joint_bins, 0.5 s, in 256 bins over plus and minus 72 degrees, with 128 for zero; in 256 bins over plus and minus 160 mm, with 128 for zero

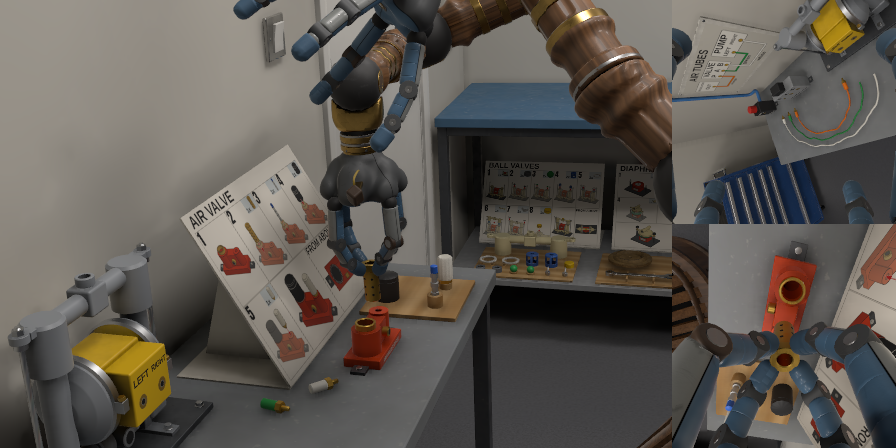R joints 7 69 -86 88 69 -93 129, 610 152 151, -2 -1 -100, 65 -76 -1, 22, tips 0 -20 178, 21 0 178, 0 21 179, -21 0 178. L joints 72 62 -57 138 38 -108 109, 647 462 506, 74 28 -61, 2 -92 -40, 195, tips 0 110 179, 110 0 179, 0 -110 179, -110 0 179. Torso joints 376. Camera 549 1585 705, 7 -94 -32, -100 -5 -7

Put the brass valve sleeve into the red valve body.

119 129 130 117 128 130 126 9 128 128 128 128 128 128 128 128 128 127 129 129 128 128 128 128 128 128 128 255 128 128 128 128 128 128 128 128 128 128 128 128 128
